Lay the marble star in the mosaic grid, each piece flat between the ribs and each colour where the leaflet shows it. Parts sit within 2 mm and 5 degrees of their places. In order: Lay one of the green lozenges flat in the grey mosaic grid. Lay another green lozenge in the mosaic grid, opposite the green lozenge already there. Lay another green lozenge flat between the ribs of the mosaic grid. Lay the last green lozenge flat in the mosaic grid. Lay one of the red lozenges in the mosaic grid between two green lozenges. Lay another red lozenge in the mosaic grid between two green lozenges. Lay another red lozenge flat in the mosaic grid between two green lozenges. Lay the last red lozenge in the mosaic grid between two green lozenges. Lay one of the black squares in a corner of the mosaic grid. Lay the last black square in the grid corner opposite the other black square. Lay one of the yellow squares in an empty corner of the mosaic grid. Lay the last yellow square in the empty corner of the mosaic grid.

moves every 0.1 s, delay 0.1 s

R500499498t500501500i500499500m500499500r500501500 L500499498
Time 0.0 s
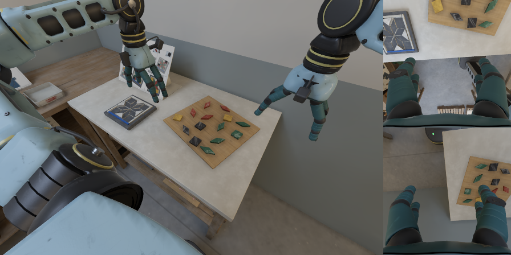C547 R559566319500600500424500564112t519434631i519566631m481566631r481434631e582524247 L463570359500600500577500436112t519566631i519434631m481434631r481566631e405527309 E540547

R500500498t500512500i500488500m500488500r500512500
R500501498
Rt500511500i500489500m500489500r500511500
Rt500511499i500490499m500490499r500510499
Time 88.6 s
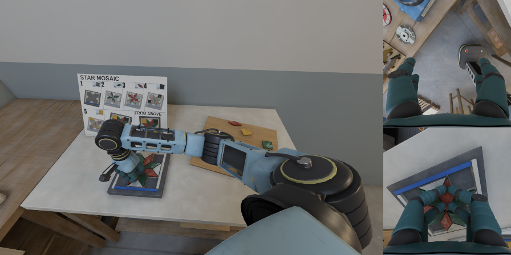C544 R444633324500600500409501543001t519492630i519509630m481510630r481490629e520592323 L366571218500600500577500563112t519566631i519434631m481434631r481566631e404529153 E460544

R501499500500502501500t499507497i500487494m500489495r500511495
R502498500500504501500t499498499i500498497m500499498r500501498
R502498500500504500500t499487501i500511500m500511501r500490501
R502497500t500484501i500516501m500515502r500486502
R502494500500501500500t500486501r500486502
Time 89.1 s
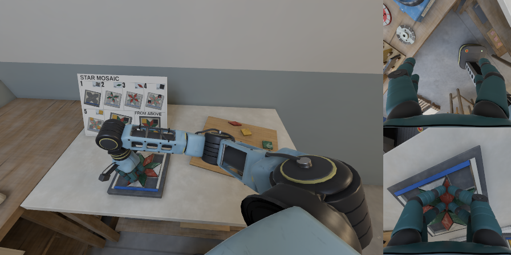C544 R445633324500600500411500545005t518489630i519510629m481511629r481489629e520592323 L366571218500600500577500563112t519566631i519434631m481434631r481566631e404529153 E460544

R504489502500501500500r500492501e502491506
R512484508500504500500t500498500e510485514
R523482515500508500500e520480520
R536486524500513500500e534485520
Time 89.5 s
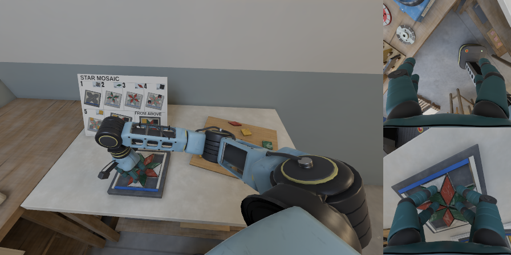C544 R447629325500600500412500548033t519475631i519524631m481524631r481476631e523589327 L366571218500600500577500563112t519566631i519434631m481434631r481566631e404529153 E460544

R546491532500517500500
R553496537500519500500
R555499539500519500500
R555500538500519499500
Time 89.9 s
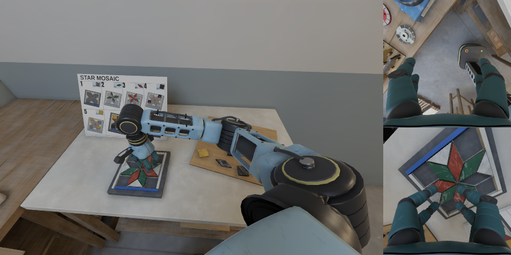C544 R461626336499600500424499564033t519475631i519525631m481524631r481476631e539586331 L366571218500600500577500563112t519566631i519434631m481434631r481566631e404529152 E460544

R555500538500519499500
R555499538500519499500
R555499538500519500500
R555500538500519500500
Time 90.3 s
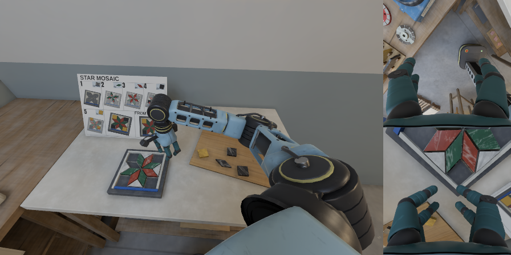C544 R478626347500600500438500578033t519475631i519525631m481524631r481476631e552584332 L366571218500600500577500563112t519566631i519434631m481434631r481566631e404529152 E460544

R554500538500519500500
R554500538500519499500
R554499538500519499500
R554499538500519499500
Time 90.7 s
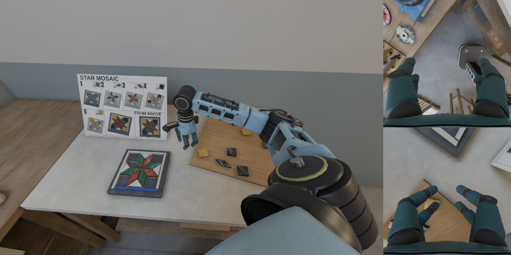C544 R498626362499600500460500592033t519475631i519525631m481524631r481476631e569578329 L366571218500600500577500563112t519566631i519434631m481434631r481566631e403529152 E460544

R554499537500519500500e526479494
R555500537501519500500
R555499538501519499500
R554499537501519499500
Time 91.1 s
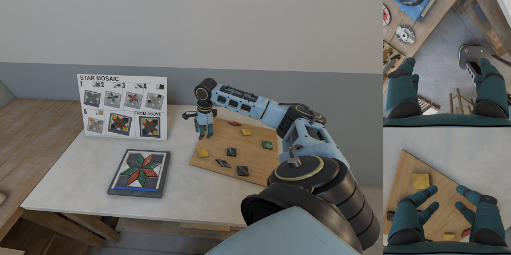C544 R517626375499600500482500598033t519475631i519525631m481524631r481476631e578571327 L366571218500600500577500563112t519566631i519434631m481434631r481566631e403529152 E460544

R554499537500519499500
R554500537500519500500
R554500538501519500500
R553503537501519500500
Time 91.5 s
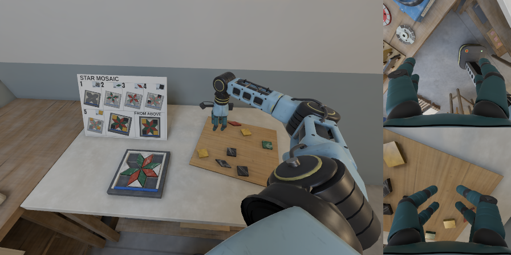C544 R534626387500600499502501600033t519475631i519525631m481524631r481476631e580569326 L366571218500600500577500563112t519566631i519434631m481434631r481566631e403529152 E460544

R551506536501519499500
R544513530501517499500
R535518524501514499500
R524518516501510499500
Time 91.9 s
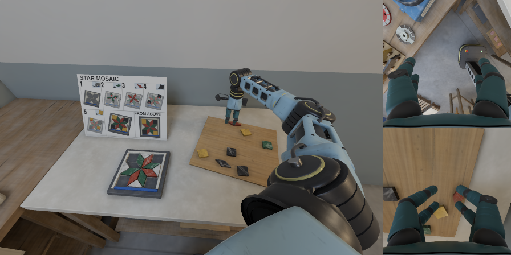C544 R551628399499600499524501597033t519475631i519525631m481524631r481476631e577570327 L366571218500600500577500563112t519566631i519434631m481434631r481566631e403529152 E460544

R514515510501507499500
R507511504
R502508501
R500505499
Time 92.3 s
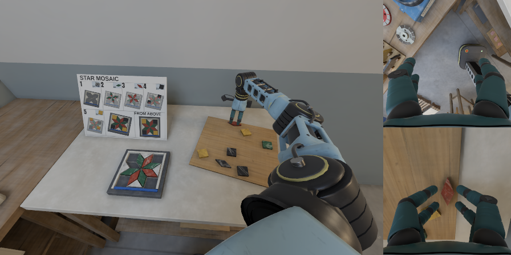C544 R558634404499600499534501594033t519475631i519525631m481524631r481476631e573572329 L366571218500600500577500563112t519566631i519434631m481434631r481566631e403529152 E460544

R499503499
hold
R500500499
hold
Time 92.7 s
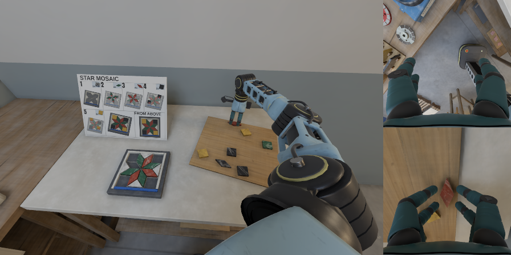C544 R558636404500600500534500594033t519475631i519525631m481524631r481476631e572573329 L366571218500600500577500563112t519566631i519434631m481434631r481566631e403529152 E460544

hold
R501503499t500504500i500495500m500494500r500505500
R502507499
R502508499t500504500m500494500
R501506499t500504500i500495500m500494500r500505500
Rt500504500i500495500m500494500r500505500
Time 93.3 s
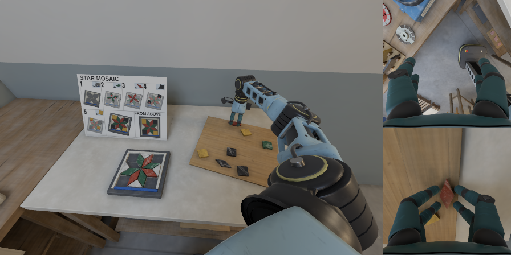C544 R558637404500600500534500594025t519479631i519520631m481519631r481480631e572573329 L366571218500600500577500563112t519566631i519434631m481434631r481566631e403529152 E460544

R500501499500499500500t500504500m500494500r500505500
Rt500504500i500495500m500494499r500505500
Rt500504500i500495500m500494499r500502500
Rt500504500m500499500r500499500
